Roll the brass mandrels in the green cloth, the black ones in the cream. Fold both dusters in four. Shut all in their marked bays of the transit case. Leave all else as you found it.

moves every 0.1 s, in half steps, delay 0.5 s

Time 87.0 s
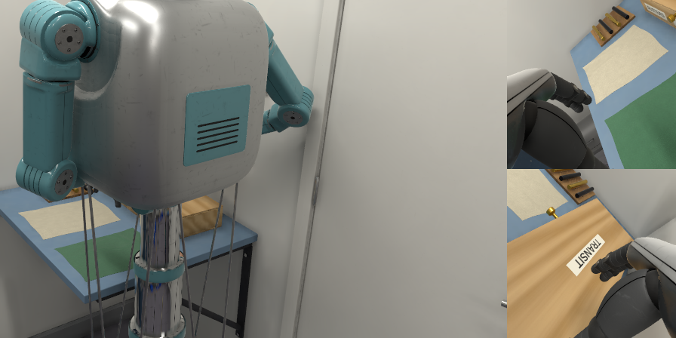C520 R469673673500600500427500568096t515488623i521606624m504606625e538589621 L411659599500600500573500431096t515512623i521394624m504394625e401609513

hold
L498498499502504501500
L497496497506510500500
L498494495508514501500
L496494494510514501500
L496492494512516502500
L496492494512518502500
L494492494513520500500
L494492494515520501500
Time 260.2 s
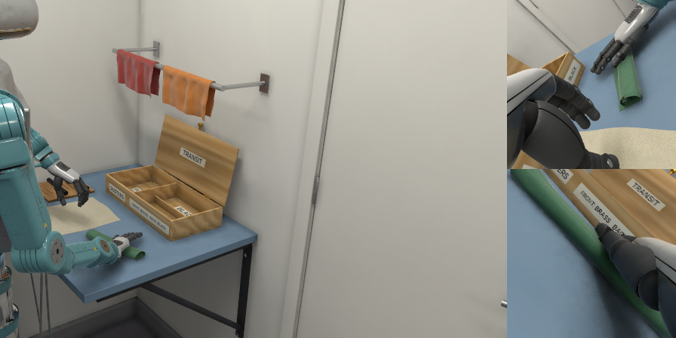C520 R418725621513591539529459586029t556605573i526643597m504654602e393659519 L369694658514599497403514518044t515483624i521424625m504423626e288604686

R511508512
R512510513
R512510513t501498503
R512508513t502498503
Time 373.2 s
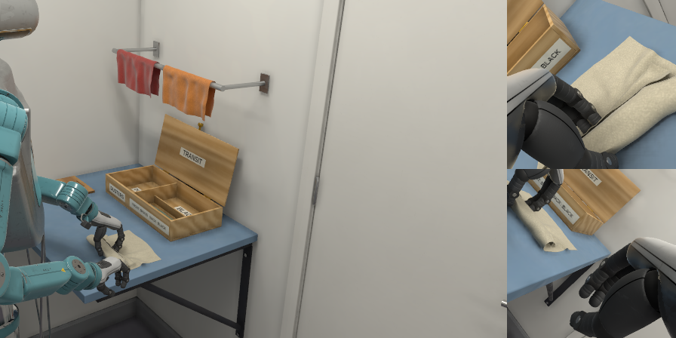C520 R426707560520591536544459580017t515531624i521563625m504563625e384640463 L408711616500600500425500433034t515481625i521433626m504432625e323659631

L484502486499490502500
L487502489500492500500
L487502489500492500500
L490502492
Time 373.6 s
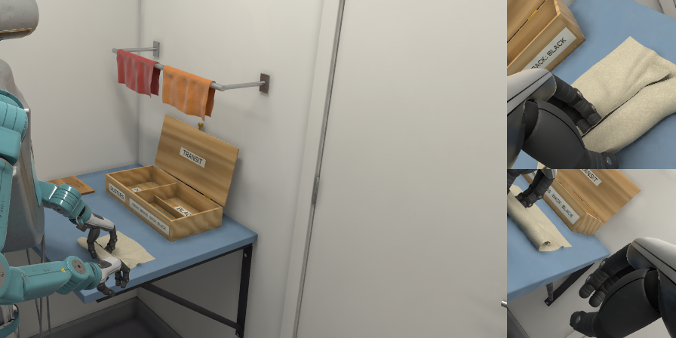C520 R426707560520591536544459580017t515531624i521563625m504563625e384640463 L404711613501600500432501427034t515481625i521433626m504432625e320660627

hold
hold
hold
hold
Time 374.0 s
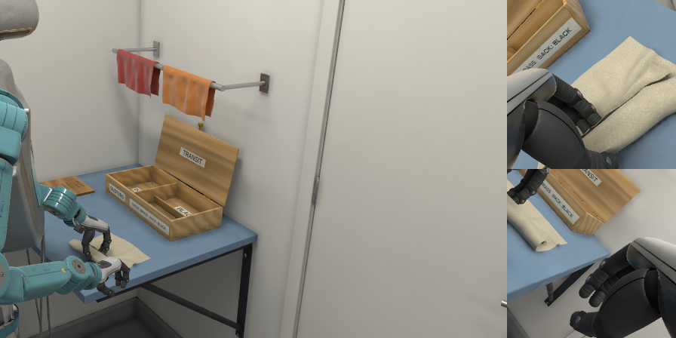C520 R426707560520591536544459580017t515531624i521563625m504563625e384640463 L400711610500600500438500422034t515481625i521433626m504432625e318660623

hold
hold
hold
Rt509504501i501509502m500503501
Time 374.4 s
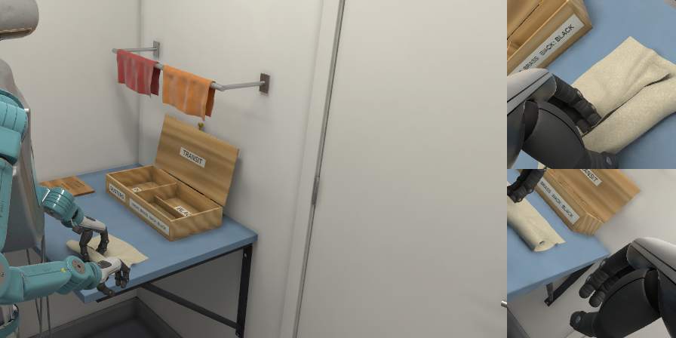C520 R426707560520591536544459580017t515531624i521563625m504563625e384640463 L399711609500600500439500421034t515481625i521433626m504432625e318660622

Rt534519494i502532500m500519505
Rt548537480i504561488m500550502
Rt542552464i504564478m500575486
Rt511557456i504550472m500568475
Rt493543466
Rt488523481m501516486
Ri500504495m501507492
Rt497502499
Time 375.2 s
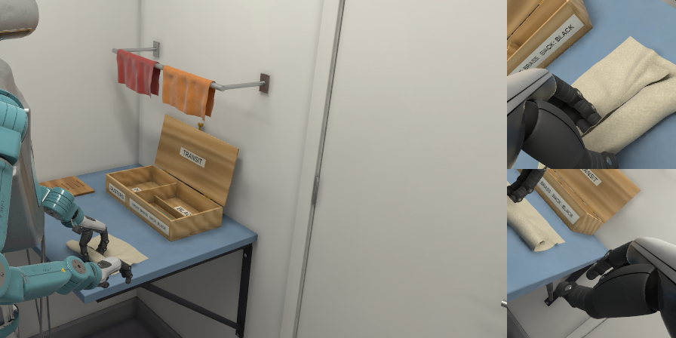C520 R426707560520591536544459580032t555553615i524606623m504595631e384640463 L399711609500600500439500421034t515481625i521433626m504432625e318660622

Rt496502500i500501499m500503497 Lt501488498i500507498m500503499
Rt498500500 Lt500494499i500500499m500498499
Rt499500500 Lt500500499i500493500m500493500
Lt500502500i500492500m500493500
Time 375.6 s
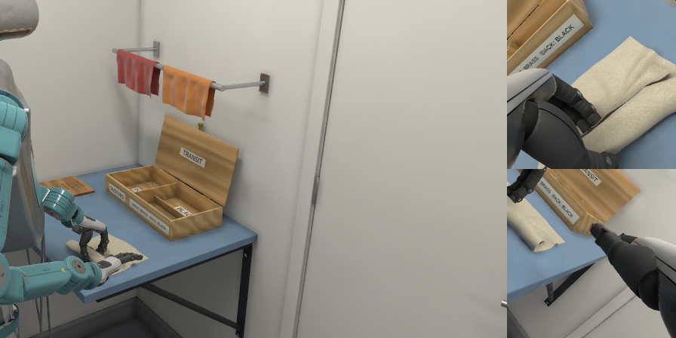C520 R426707560520591536544459580029t559602575i527642598m504650605e384640463 L399711609500600500439500421034t515481625i521433626m504432625e318660622

Lt500503500i500492500m500494500
Li500496500m500497500
Lt500501500i500499500m500499500
hold
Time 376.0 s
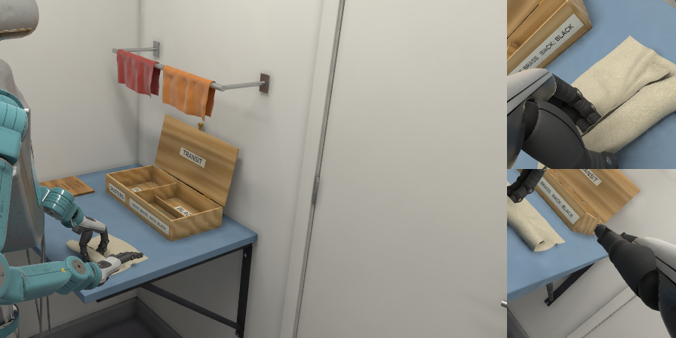C520 R426707560520591536544459580029t555604575i527644597m505654601e384640463 L399711609500600500439500421035t515480625i521431625m504430625e318660622

hold
L499480502
L499462502
L497458501
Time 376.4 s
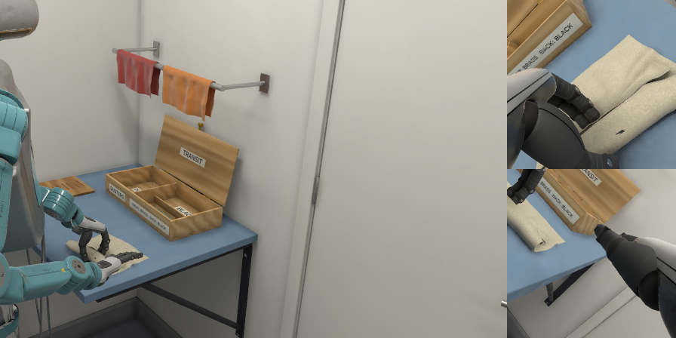C520 R426707560520591536544459580030t555604575i527644597m505654602e384640463 L399712609500600500439500421044t515483624i521423626m504423625e317660622

L497462501500502500500
L495468507503510499500e495498521
L491476514503518499500
L483480524501522498500
R499500502 L478480533501524496500
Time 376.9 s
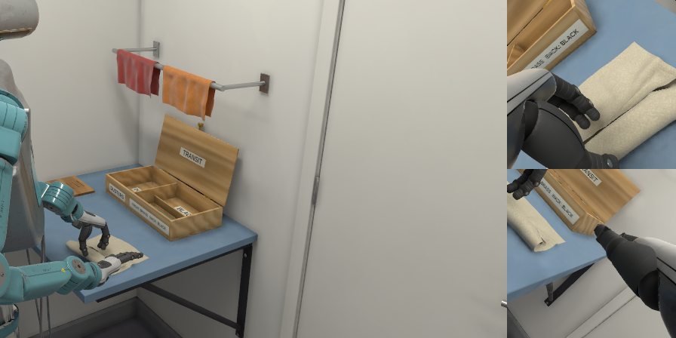C520 R426706560520591536544459580030t555604575i527644597m505654602e384640463 L399706609500600500439500421044t515483624i521424626m504423625e317660622

R494504511 L473482541503524497500
R488506521 L468484548503526497500
R486508529 L466486554503526497500
R482510534 L466490556503526497500e454458588
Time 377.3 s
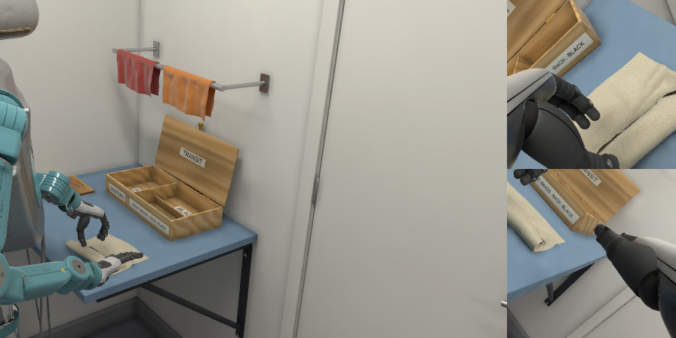C520 R426707560520591536544459580030t555604575i527644597m505654602e384640463 L397700611501600501432501427044t515483624i521424626m504423625e316660626

R481512536 L468494555503528497500
R478514539 L472496550501528496500
R477514541 L473498546501528498500
R477514543 L475498546501528498500
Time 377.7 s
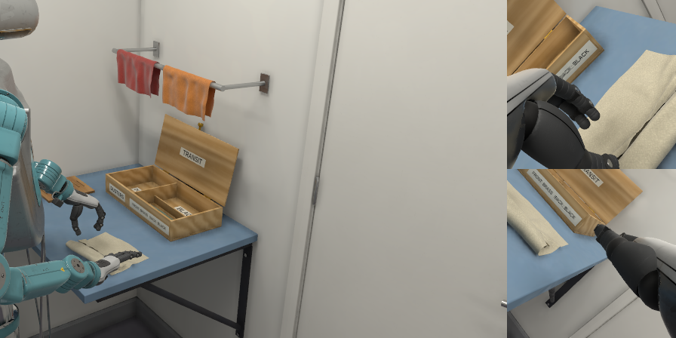C520 R424707563520591536544459580030t555604575i527644597m505654602e384641464 L391696621504600502419505441044t515483624i521424626m504423625e306657639

R476516545 L475498546499528497500
R473518546 L478498545499526496500
R474516544 L478498543501526496500
R474516544 L479500541501526498500
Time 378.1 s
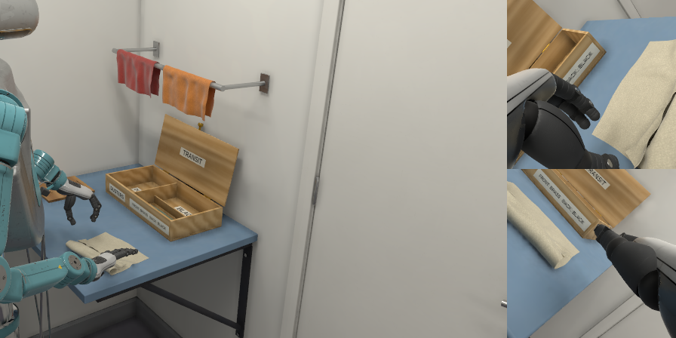C520 R420710571520591536544459580030t555604575i527644597m505654602e382646470 L385695632507600503409508459044t515483624i521424626m504423625e297646657

R476518545 L481500542499526497500
R477518543 L484500541499524497500
R477516541 L484498539501522498500
R478516539 L486500535501522498500
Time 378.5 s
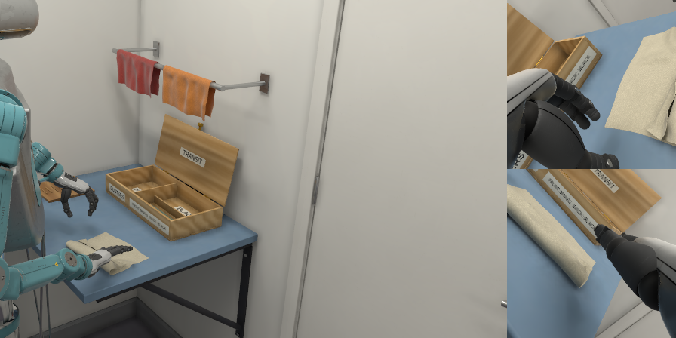C520 R414714581520591536544459580030t555604575i527644597m505654602e377651479 L379694642510599502403510479044t515483624i521424626m504423625e290632671

R479514535 L486500533501520498500
R481514531 L487500531501520498500
R482514528 L489500526501518498500
R486510523 L492500523499514497500
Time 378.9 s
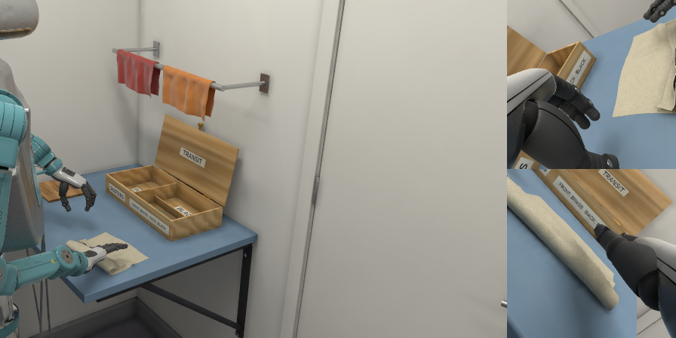C520 R409718590520591536544459580030t555604575i527644597m505654602e372655488 L375694651512599500401512497044t515483624i521424626m504423625e288618680

R493506514 L495500513
L498500506500502500500
R500500500
hold
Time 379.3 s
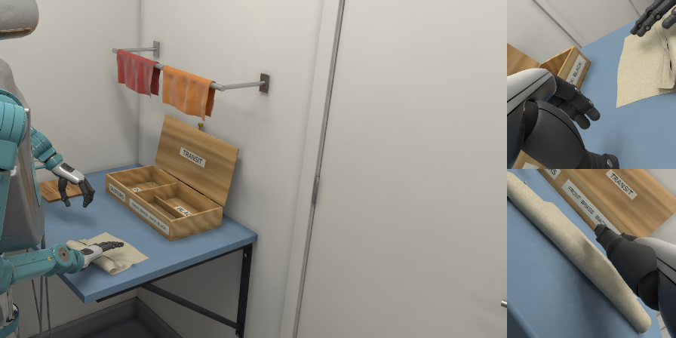C520 R405721598520591536544459580030t555604575i527644597m505654602e366657497 L373694658513599498402513513044t515483624i521424626m504423625e288608684

hold
R500504500
R500506500502498501500
R500508500
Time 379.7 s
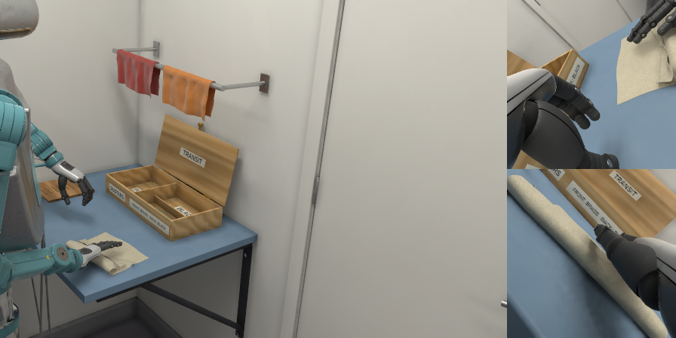C520 R403722600520591536544459580030t555604575i527644597m505654602e364658501 L372694660514599497403514518044t515483624i521424626m504423625e288605686

R500510500
R498510499501500498500
R500508500
hold
hold
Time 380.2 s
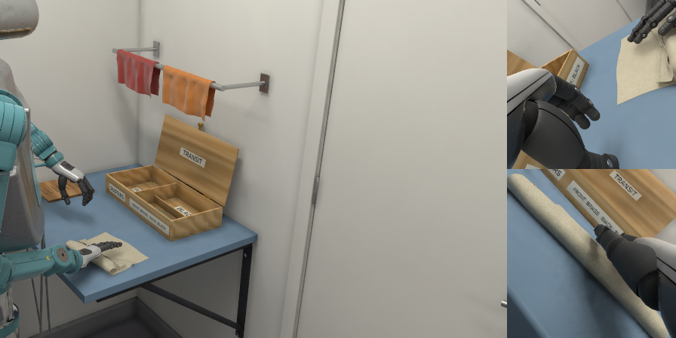C520 R403723600519591537543459580030t555604575i527644597m505654602e364658501 L372694660514599497403514518044t515483624i521424626m504423625e288605686

hold
hold
R500504500
R501506498
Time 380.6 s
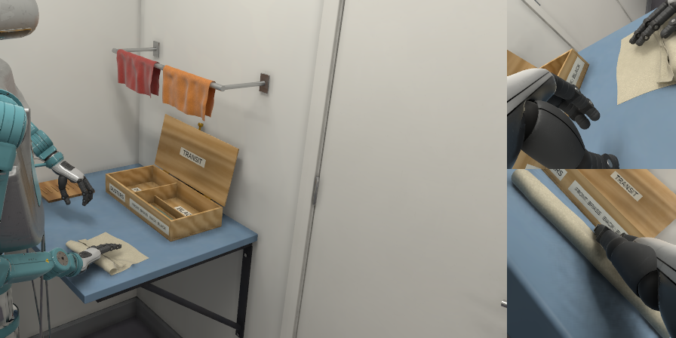C520 R403725600520591537543458580030t555604575i527644597m505654602e362658503 L372694660514599497403514518044t515483624i521424626m504423625e288605686

R498508499
R498508499
R499508497t501500501
hold
Rt500499502
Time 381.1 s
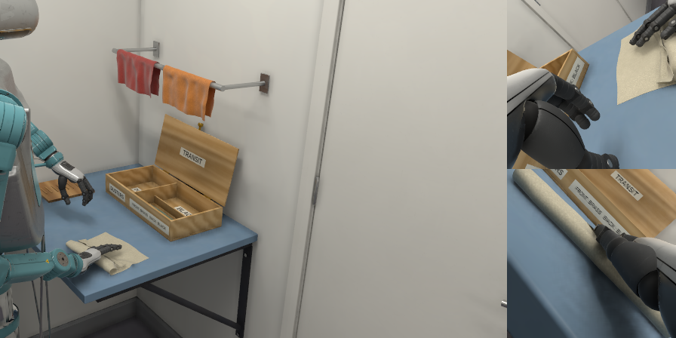C520 R403725600520591537543458580030t555604574i527644597m505654602e362658503 L372694660514599497403514518044t515483624i521424626m504423625e288605686

Rt501499502
hold
Rt501498503
Rt501498503
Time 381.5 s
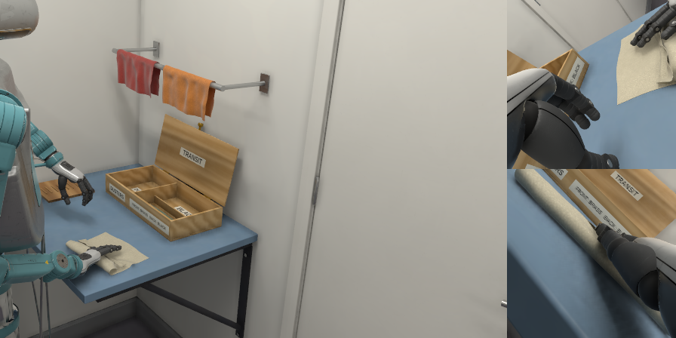C520 R403726600520590538543457580029t555605573i527644597m505654602e361658504 L372694660514599497403514518044t515483624i521424626m504423625e288605686

hold
Rt502497503
Rt501498503
R502506501t502497503
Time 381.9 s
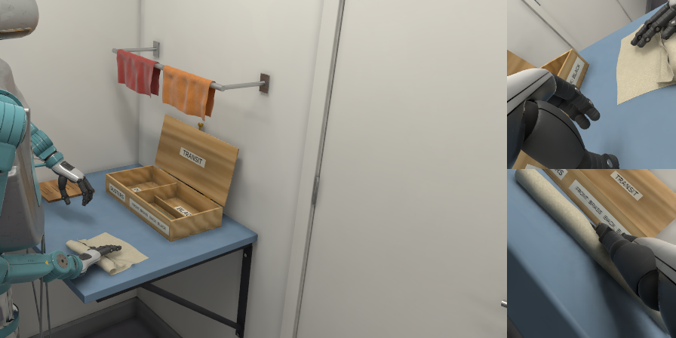C520 R403726600520590538543457579028t555605573i527644597m505654602e361658504 L372694660514599497403514518044t515483624i521424626m504423625e288605686

R503506503
R507508505
R508506507
R507506509t501498503
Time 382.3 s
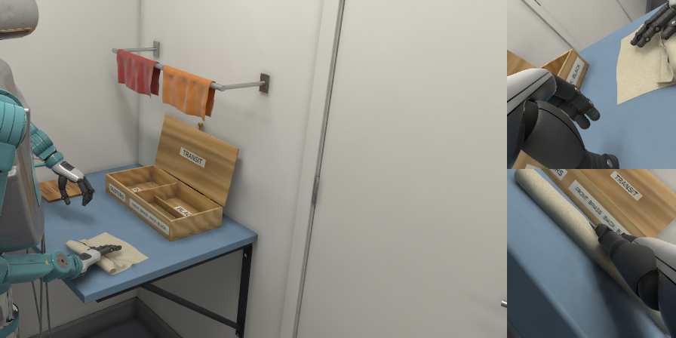C520 R403726600520590538543457579029t555604574i527644597m505654602e361658504 L372694660514599497403514518044t515483624i521424626m504423625e288605686

R509508510
R509508510t500499502
R507506509
R509506510
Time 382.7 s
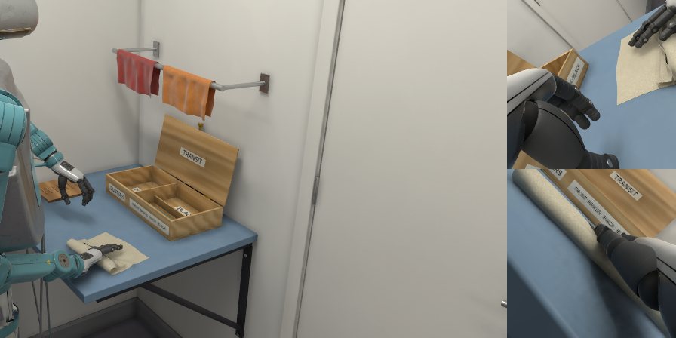C520 R404726601520590538543457579030t556604574i527644597m505654602e362658505 L372694660514599497403514518044t515483624i521424626m504423625e288605686

R511506510
R511506512
R509508512
R509508510t500499501
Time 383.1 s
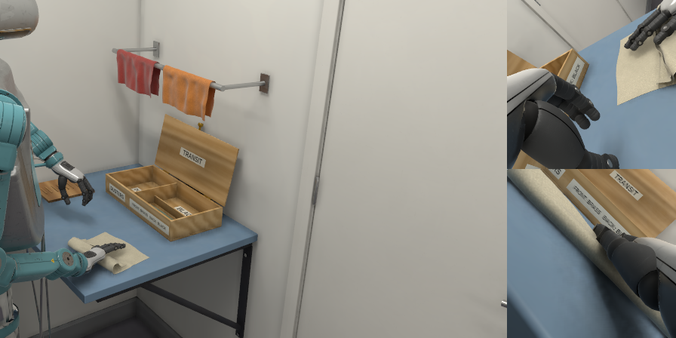C520 R406726604520590538543457579030t556603575i527644597m505654602e364659506 L372694660514599497403514518044t515483624i521424626m504423625e288605686

R510506508
R510506508t500500501
R509506510t499500501
R509506510t499500501
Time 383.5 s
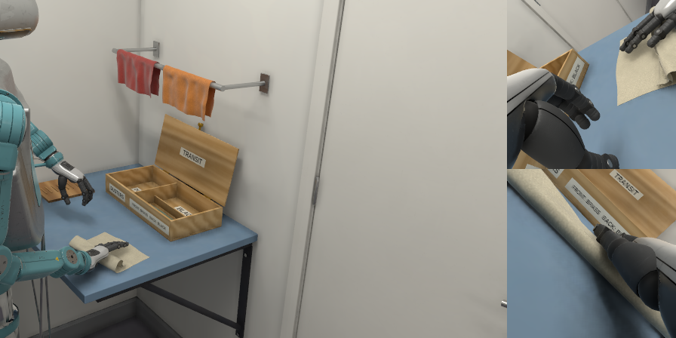C520 R408725606520590538543457579030t556604575i527644597m505654602e366659508 L372694660514599497403514518044t515483624i521424626m504423625e288605686

R508508507
R507508505
hold
hold
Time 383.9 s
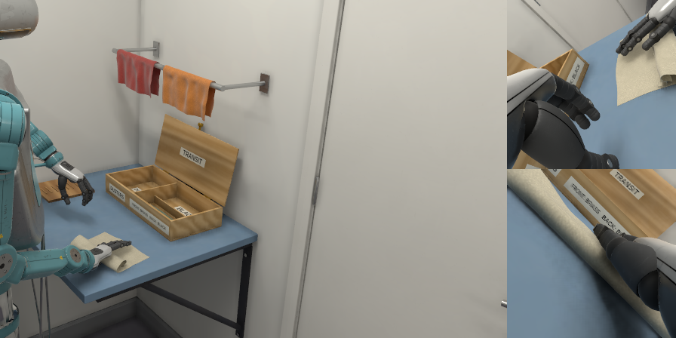C520 R409726608520590538543457579030t556603574i527644597m505654602e368660510 L372694660514599497403514518044t515483624i521424626m504423625e288605686

R501508498
Rt500499502
hold
hold
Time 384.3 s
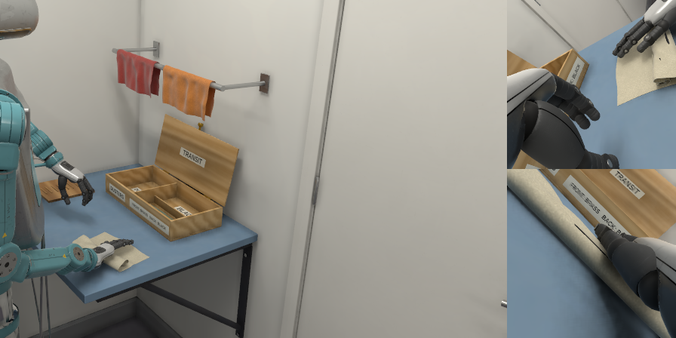C520 R411726610520590538543457580029t555604574i527644597m505654602e370660512 L372694660514599497403514518044t515483624i521424626m504423625e288605686

hold
hold
hold
hold
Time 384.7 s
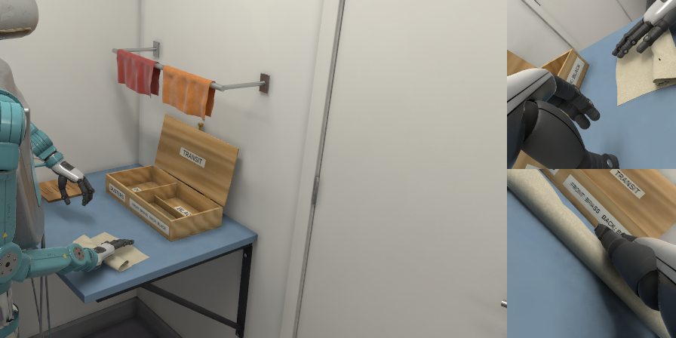C520 R411726610520590538543457580029t555604574i527644597m505654602e370660512 L372694660514599497403514518044t515483624i521424626m504423625e288605686

hold
hold
hold
hold
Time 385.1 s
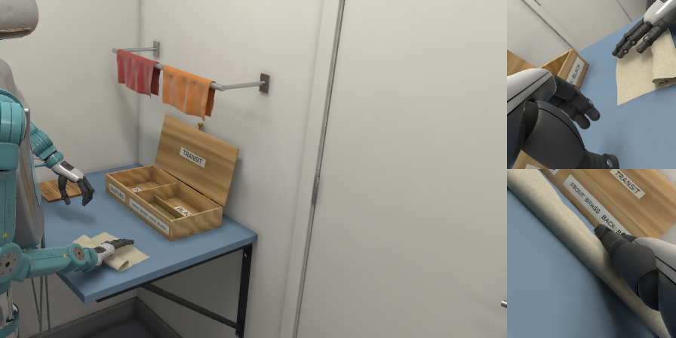C520 R411726610520590538543457580029t555604575i527644597m505654602e370660512 L372694660514599497403514518044t515483624i521424626m504423625e288605686

hold
hold
Rt501499501
hold
